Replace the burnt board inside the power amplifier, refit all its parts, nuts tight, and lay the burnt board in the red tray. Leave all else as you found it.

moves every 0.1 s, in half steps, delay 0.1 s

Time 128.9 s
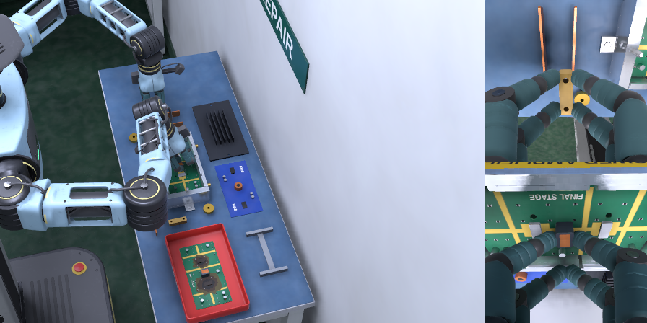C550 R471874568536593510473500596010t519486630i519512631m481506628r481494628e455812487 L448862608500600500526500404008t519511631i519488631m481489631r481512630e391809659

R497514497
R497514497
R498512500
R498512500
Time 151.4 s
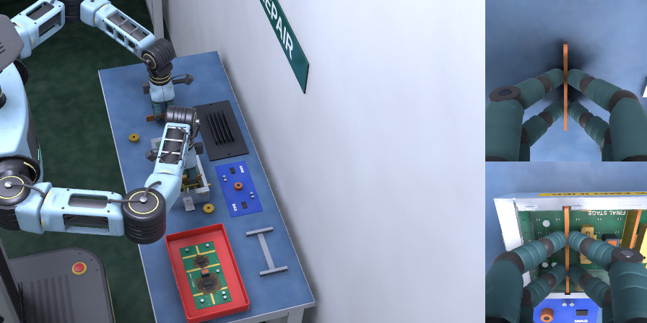C550 R470875554500600500474500596000t519494630i519507630m481508630r481494631e454814480 L453881618500600500526500404000t519508631i519491632m481491631r481508631e389816660

R499512498 Lt500492497i500512495m500511495r500491496
R499512498 Lt500487494i500521490m500520490r500483491
R499512498 Lt500484491i500525486m500524486r500478486
R498510500 Lm500522487r500478487
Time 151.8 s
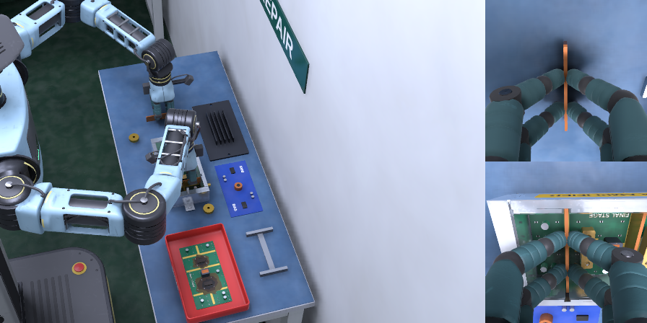C550 R470878554500600500474500596000t519494631i519507630m481508630r481494631e454815480 L453881618500600500526500404000t519506631i519492631m481493631r481507631e389816660

hold
Lt500485492
hold
hold
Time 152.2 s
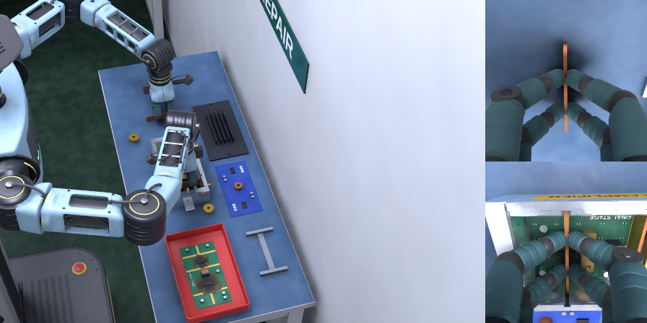C550 R470879555500600500474500596000t519494631i519507630m481508630r481494631e454816480 L453881618500600500526500404000t519506630i519493631m481493631r481506630e389816660

Rt500507497i500488494m500488494r500512494 L498492500
R499498498t499500500i500501500m500501500r500500501 L499484498
Rt500498500i500502500m500502500r500498500 L501470494
R499496498t500497500i500502500m500502500r500497500 L503456488
R499488498 L507442473e521474491
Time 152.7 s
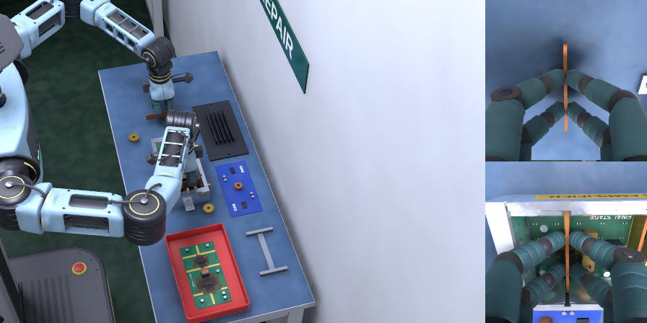C550 R470879554500600500474500596001t518492631i519510631m481510631r481492632e454815480 L453878618500600500526500404000t519506630i519493631m481493631r481506630e389816660

R500474498m500501500 L508432457
R506454499500500498500t500499500m500500499r500498500 L515430438
R518436500501500494500t500494500i500505500m500505500r500493500e500468502 L519434422e536482478
R547434501503500488500t500487500i500512500m500512501r500487500e499464504 L522446411e563478453
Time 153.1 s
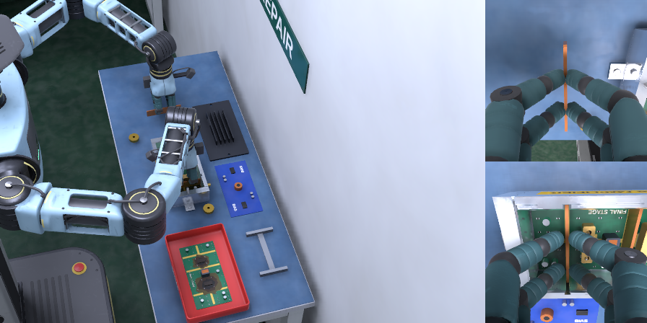C550 R471874555500600500474500596004t518490631i519510631m481511630r481490631e454814480 L455868611500600500526500404000t519506630i519493631m481493631r481506630e393811658

R578440502507500481500m500511501 L524458403
R604464505508500475500 L526470399
R620486504509500471500 L527484397
R626510506508500469500 L524500403
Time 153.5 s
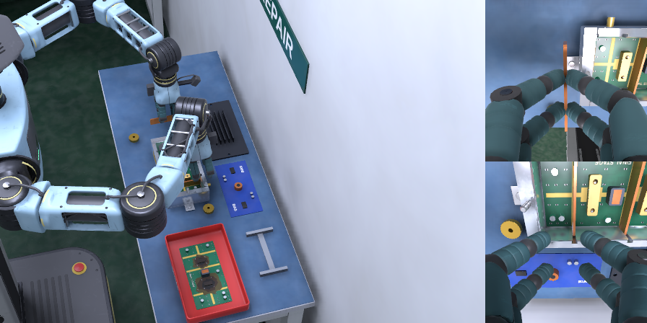C550 R484866555510599503474499596027t518478631i519521631m481521631r481478631e454809480 L459861595500600500526500404000t519506630i519493631m481493631r481506630e403808650

R626526506508500469500 L521516414
R612536506507500471500e502518527 L513530437
R592540504506500475500e503518523 L508540459
R559538502504500483500 L503536478
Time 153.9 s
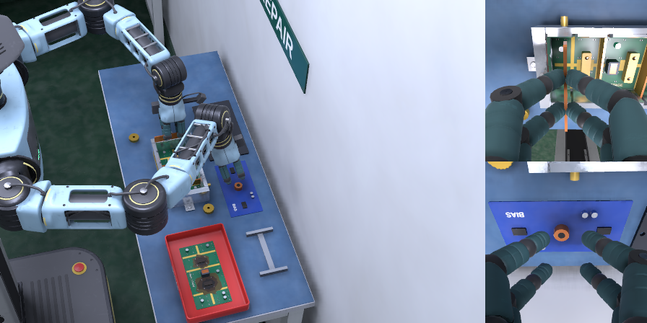C550 R504870556525597507474500596028t518478631i519522631m481522631r481478631e455811484 L462864582499600500526500404000t519506630i519493631m481493631r481506630e412809640

R531534501 L500528492
R510524500501500494500
hold
hold
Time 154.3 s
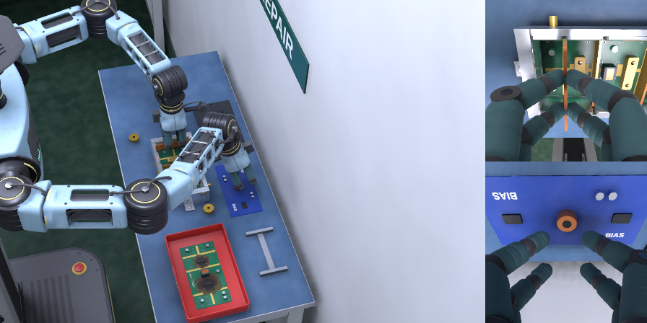C550 R510875556531595508474500596028t518478631i519522631m481522631r481478631e455814486 L463868580500600500526500404000t519506630i519493631m481493631r481506630e413811638

R498500500
L498500500
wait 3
R498498501 L498498501
hold
L498500501
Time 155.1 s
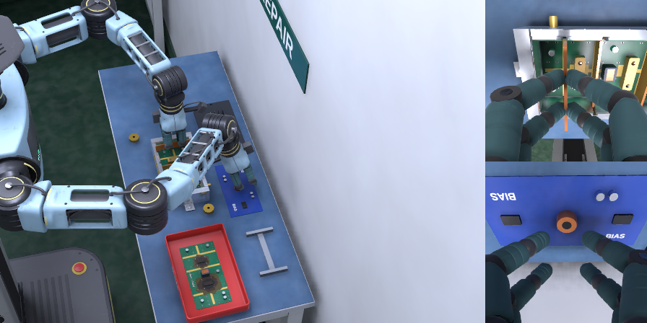C550 R510875556531595508474500596028t518478631i519522631m481522631r481478631e455814486 L463869580500600500526500404000t519506630i519493631m481493631r481506630e413811638

hold
hold
hold
R499502498 L500500500500502500500
R499506498502500499500 L500502502
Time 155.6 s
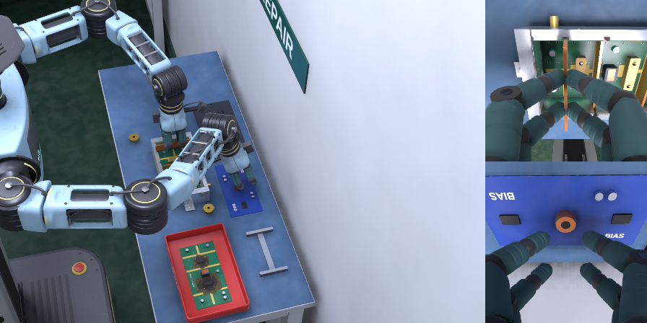C550 R510875557531595508474500596028t518478631i519522631m481522631r481478631e455814486 L463869580500600500526500404000t519506630i519493631m481493631r481506630e413811639

R499510498 L500508502
R498512500 L498510500
R496512499 L498512500
R496512499 L498512500
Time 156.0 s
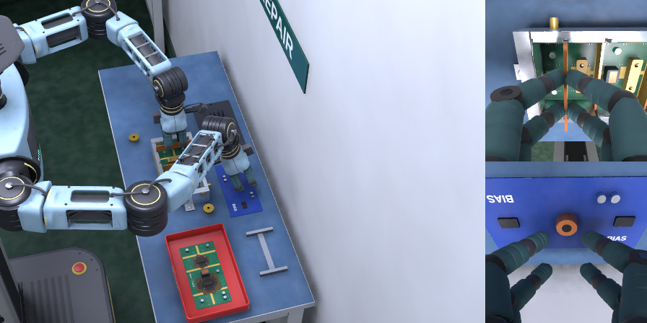C550 R511877556532594509474499596028t518478631i519522631m481522631r481478631e455815485 L463870581500600500525500403000t519506630i519493631m481493631r481506630e413812639

R496512499 L498512500
R498514500 L498514500
R498514500 L498512500
R498512500500498500500t500502500i500497500m500496499r500504499 L498512500
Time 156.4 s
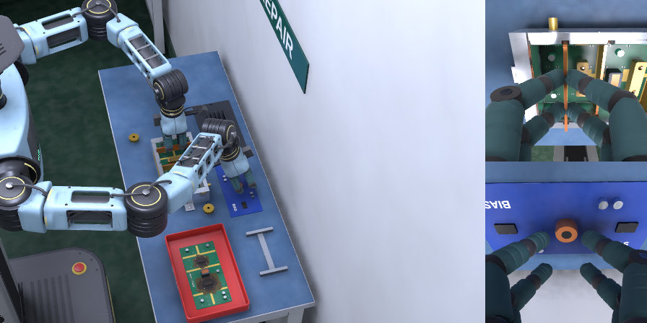C550 R510879556532594509474499596028t518478631i519522631m481522631r481478631e455816485 L463873581500600500526500403000t519506630i519493631m481493631r481507630e413813638

R498508500t500507498i500489497m500488496r500512496 L498512500t500486493m500522487
R498504500500496500500t500503499i500495499m500494498r500506498 L498512500
Rt500499501i500502501m500502501r500498501 L498514500
L498514500
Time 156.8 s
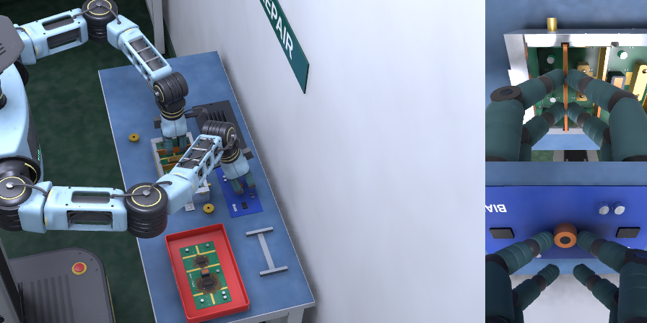C550 R510881557531594510472499596019t518481630i519517630m481515629r481485629e455817486 L463875581500600500526500403000t519506631i519493631m481493631r481507630e413814638

L498514500
Rt500498501 L498512500
Rt500497501i500502500 L498512500
Rm500501500 L498512500
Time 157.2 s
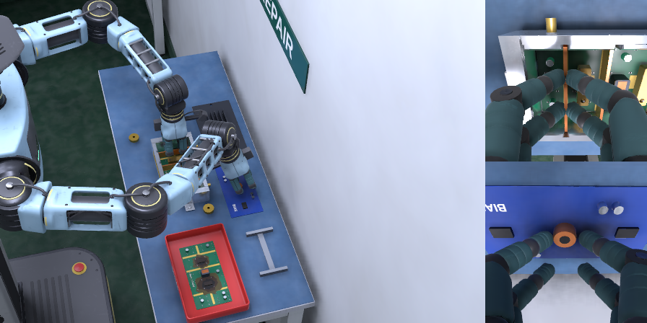C550 R510881557531594510472499596023t518481631i519520631m481520631r481480631e455817486 L463877581500600500526500403000t519506631i519493631m481493631r481507630e413815638

Rt501497501 L498512500
L498510500
Ri500499500
Rt500497501i500499500
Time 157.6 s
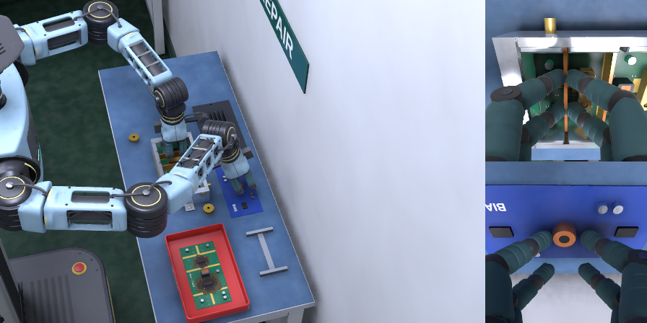C550 R510880557531594510472499596025t519480631i519521631m481521631r481480631e455817486 L463879581500600500526500403000t519506631i519493631m481493631r481507630e413816638

L498502500
hold
Rt500497501
L498500500
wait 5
Rt500497500
hold
Rt500499500i500499500m500499500r500501500 Li500522488m500521488
R499502498500502500500t500504500i500495500m500495500r500505500 Lt500493497i500511495m500511495r500490495
R499502498500504500500t500509500 Lt500501500i500499500m500499500r500501500
Rt500504500m500495500r500505500 Lt500502500i500498500m500498500r500502500
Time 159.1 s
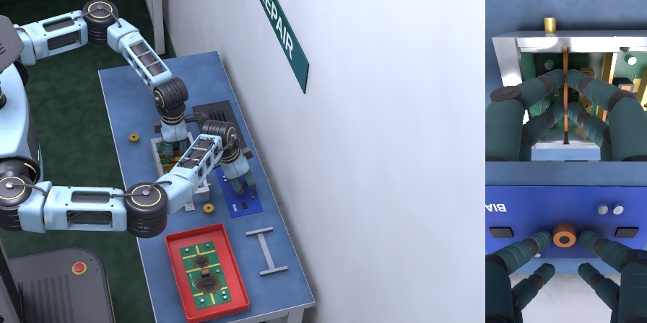C550 R510881557531594510472499596023t519480631i519519631m481519631r481481631e455817486 L463879581500600500525500403000t519506631i519493631m481493631r481507630e413816638

Rt500499500i500501500m500495500r500505500 L498500500t500503500i500497500m500497500r500503500
Rt500502500i500498500m500499500r500501500 L498496500
Rt500506499i500494498m500495498r500505498 L498488500
Rt500507498i500491497m500494497r500506497 L498476500m500499500
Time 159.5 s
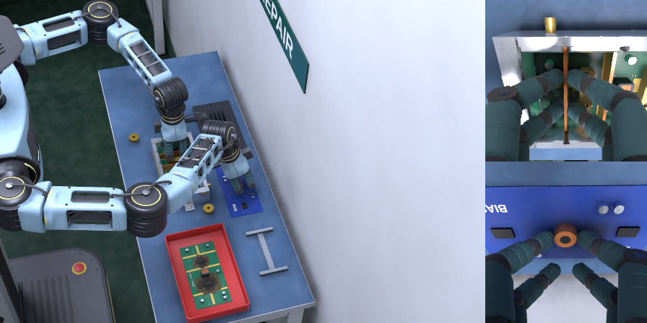C550 R510880556531595509473500596019t518482631i519517631m481514631r481487631e455817486 L463879581500600500526500403001t519507630i519490631m481491631r481508630e413816638

Rm500494497r500507497 L500462500500498500500t500503501r500503501
R498496501t500507498i500491497 L506448508500488500500t500514500i500488500m500488500r500514500
R498486501r500502499 L517440516500474500500t500525500i500476500m500475500r500525501
R491466502m500499500 L530442530500452500500t500526500i500474500m500474500r500526500
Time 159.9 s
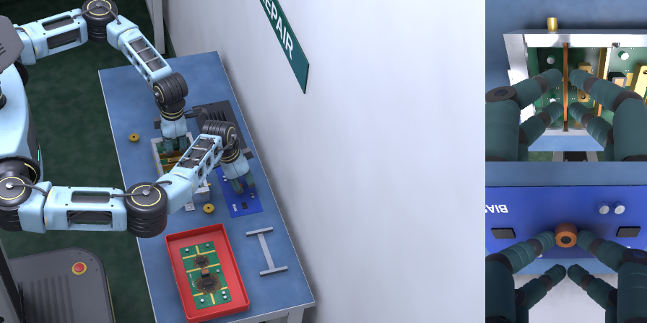C550 R510881556531595509473500596017t518484631i519517631m481508628r481493628e455817486 L463874581500600500527500404011t519513631i519487631m481488631r481513631e413814638

R481440504t500504499i500494498m500502501r500498501 L543450541500430500500m500481500
R458422511r500497502 L554464550500414500500
R432412517m500502501r500497501 L561478556500404500500
R410414523500498500500 L562492560500400500500
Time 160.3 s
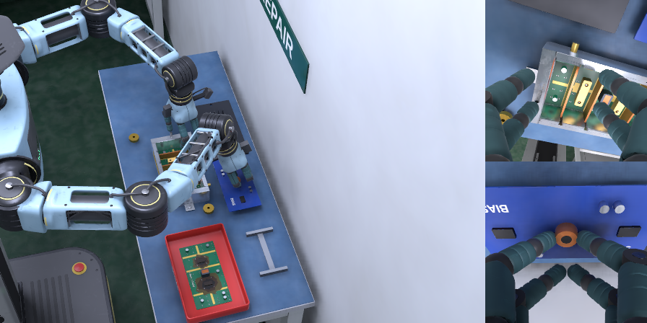C550 R508873557532594509473499596017t518484631i519517631m481509629r481492629e455814484 L470865587500600500557500418060t519538631i519462631m481463631r481537631e413810638

R394420528i500493498r500500499e498458493 L564502561502398500500
R383436531t500505499i500492498m500499500r500502500e497458503 L564512561502398499500
R377450534t500506498m500498499r500502499e497464512 L564520561502400499500
R379474532498498501500i500491497m500497499r500503499e498480516 L560526558500404498500
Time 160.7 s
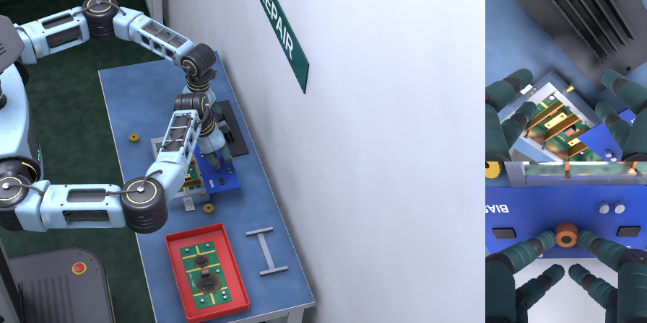C550 R493860562532594510472499596017t518484631i519517631m481510629r481491629e454807482 L481865596499600500593501462062t519539631i519461631m481461631r481539631e415810635

R388498530i500490497 L555532554500412498500
R412528522 L545536544500426498500
R441554515 L534540531502446499500
R468562507 L520538519502466499500
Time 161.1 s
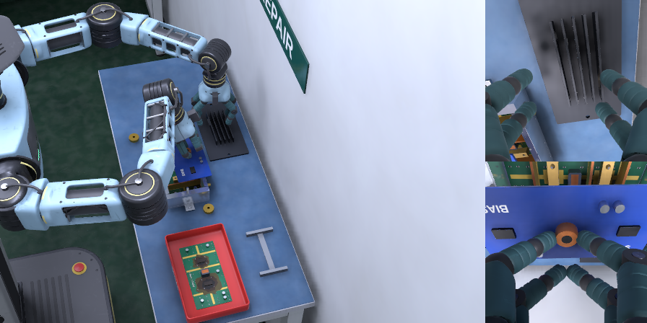C550 R476858566532594509472500596017t518484631i519517631m481508628r481493628e454804485 L489869605499600499600501507062t519539631i519461631m481461631r481539631e418813630

R485554503 L508532508
R492534500 L501520502
hold
hold
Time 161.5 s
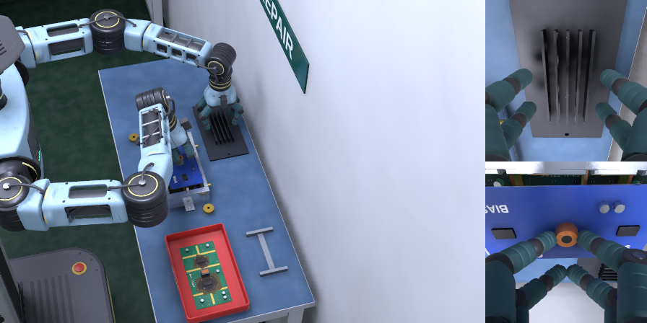C550 R471867568532594509472500596017t518484631i519517631m481508628r481493628e455809487 L493875608499600500596501527062t519539631i519461631m481461631r481539631e419815627

L496500499
hold
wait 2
R500500498 L499500498
R500502498502502500500 L499502498
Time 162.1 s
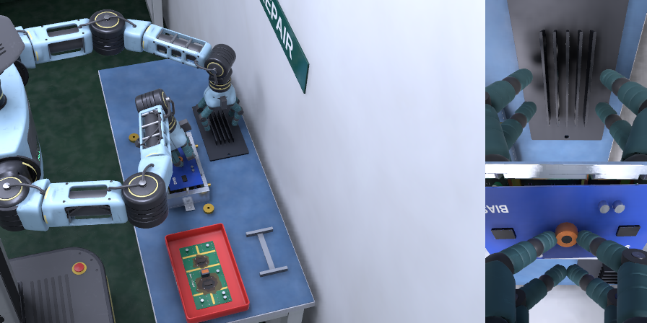C550 R471868568531595509472500596017t518484631i519517631m481508628r481493628e455809487 L493876608500600500596500527062t519539631i519461631m481461631r481539631e419815627

R500506498 L499506496
R498508500 L499510498
R498510500 L498512500
R498510500 L498514500
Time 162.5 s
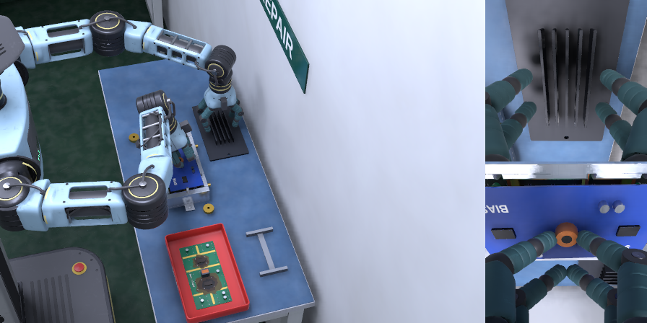C550 R471869568531595510472499596017t518484631i519517631m481508628r481493628e455810486 L493877607500600500596500527062t519539631i519461631m481461631r481539631e419816627

R498512500 L498514500500500498500
R498512500 L498514500
R498512500 L496512499
R498510500 L496512499t500493500i500507500m500507500r500493500
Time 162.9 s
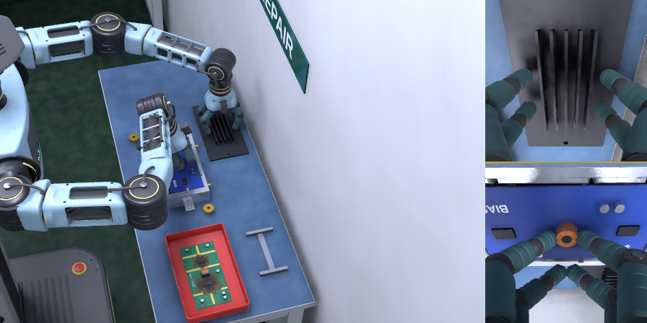C550 R471871568531595510472499596017t518484631i519517631m481508628r481493628e455811486 L494879608500600500596500527062t519539631i519461631m481461631r481539631e419817627

R498510500 L496510499t500498500i500503500m500503500r500497500
R499510498 Lt500495499i500508499m500508499r500491499
Lt500495500i500505500m500505500r500495500
Li500505500m500505500r500495500
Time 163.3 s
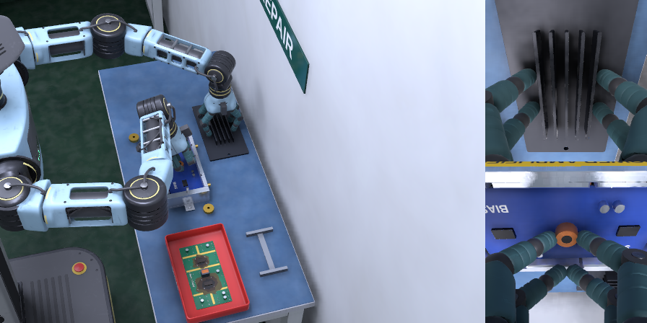C550 R471873568531595510472499596017t518484631i519517631m481508628r481493628e455812487 L493881608500600500596500527054t519535631i519465631m481465631r481534631e419818627

Lt500495500i500500501m500500501r500501500
R498500500 Lt500498499i500505499m500505499r500495499
Lt500495499i500510498m500510498r500490499
hold
